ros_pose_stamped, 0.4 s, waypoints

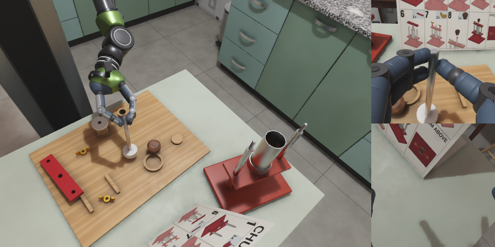R 568 -304 209, 51 39 -77, 78 -59 22, 126, tips 0 -75 146, 12 74 147, -12 74 147. L 368 95 183, 95 -17 -28, -17 -99 1, 4, tips 0 11 145, 12 -10 147, -12 -11 147. Base. Camera 726 -43 677, -42 42 -80, 63 78 8
right_pose: {position: {x: 0.5681, y: -0.3039, z: 0.2095}, orientation: {x: -0.826, y: -0.452, z: -0.335, w: 0.050}}
right_gripper: {position: 0.1261}
right_thumb: {thumb_x: 0.0000, thumb_y: -0.0748, thumb_z: 0.1456}
right_index: {index_x: 0.0115, index_y: 0.0736, index_z: 0.1467}
right_middle: {middle_x: -0.0115, middle_y: 0.0736, middle_z: 0.1467}
left_pose: {position: {x: 0.3678, y: 0.0954, z: 0.1832}, orientation: {x: 0.797, y: -0.067, z: 0.598, w: 0.054}}
left_gripper: {position: 0.0041}
left_thumb: {thumb_x: 0.0000, thumb_y: 0.0107, thumb_z: 0.1449}
left_index: {index_x: 0.0115, index_y: -0.0100, index_z: 0.1467}
left_middle: {middle_x: -0.0115, middle_y: -0.0111, middle_z: 0.1469}
base: {forward: 0.0000, left: 0.0000, turn_left: 0.000}

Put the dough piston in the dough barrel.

right_pose: {position: {x: 0.5677, y: -0.3039, z: 0.2096}, orientation: {x: -0.826, y: -0.451, z: -0.335, w: 0.051}}
left_pose: {position: {x: 0.4153, y: 0.0932, z: 0.2734}, orientation: {x: 0.794, y: -0.071, z: 0.601, w: 0.057}}
left_gripper: {position: 0.0000}
left_thumb: {thumb_x: 0.0000, thumb_y: 0.0017, thumb_z: 0.1409}
left_index: {index_x: 0.0115, index_y: -0.0022, index_z: 0.1438}
left_middle: {middle_x: -0.0115, middle_y: -0.0020, middle_z: 0.1438}
base: {forward: 0.0001, left: -0.0002, turn_left: 0.000}
